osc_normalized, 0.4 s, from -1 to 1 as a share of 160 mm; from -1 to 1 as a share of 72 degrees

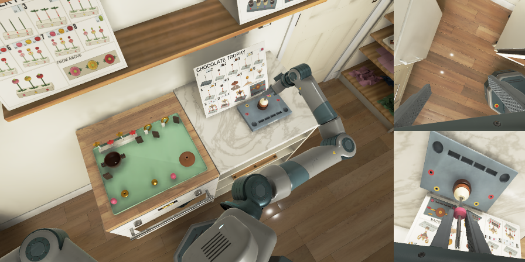R 217 -822 1024, 39 -12 -91, 30 96 0, 26. L 559 554 1071, 0 0 -100, 0 -100 0, 128. Base. Camera 119 8 2063, 25 -38 -89, -85 -52 -2

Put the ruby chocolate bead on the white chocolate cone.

[0.004, -0.002, -0.196, 0.000, 0.000, 0.000, 0.69, 0.000, 0.000, 0.000, 0.000, 0.000, 0.000, -1.00, 0.000, 0.000, 0.000]
